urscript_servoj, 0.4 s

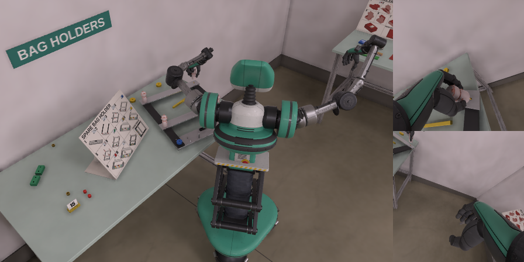R joints 128 66 -51 55 90 -116 -36, 475 -522 356, 0 1 -100, 83 56 1, 45, tips 15 17 124, 21 76 125, 4 76 125, -13 77 122, -28 79 109. L joints 131 54 -114 86 69 -97 103, 612 401 103, -1 1 -100, -26 -97 0, 24, tips 15 -27 124, 24 -66 125, 6 -65 125, -10 -43 56, -22 -42 51. Torso joints 132. Base. Camera -1289 -26 1361, 72 16 -67, 20 -98 -2
servoj([2.2379, 1.1569, -0.8893, 0.9631, 1.5719, -2.0223, -0.6339]) # right
rq_move(137) # right
set_thumb([0.015, 0.017, 0.124]) # right
set_index([0.021, 0.076, 0.125]) # right
set_middle([0.004, 0.076, 0.125]) # right
set_ring([-0.013, 0.077, 0.122]) # right
set_little([-0.028, 0.079, 0.109]) # right
servoj([2.2829, 0.9340, -1.9868, 1.5069, 1.1956, -1.6911, 1.7926]) # left
rq_move(192) # left
set_thumb([0.015, -0.027, 0.124]) # left
set_index([0.024, -0.066, 0.125]) # left
set_middle([0.006, -0.065, 0.125]) # left
set_ring([-0.010, -0.043, 0.056]) # left
set_little([-0.022, -0.042, 0.051]) # left
set_torso([0.132])
set_base([0.000, 0.000, 0.0000])

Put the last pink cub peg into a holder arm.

servoj([2.2587, 0.9331, -1.9901, 1.5007, 1.1876, -1.6725, 1.7993]) # left
rq_move(233) # left
set_thumb([0.016, -0.039, 0.121]) # left
set_index([0.023, -0.060, 0.123]) # left
set_middle([0.006, -0.060, 0.123]) # left
set_little([-0.021, -0.041, 0.052]) # left
set_base([0.000, 0.000, -0.0006])
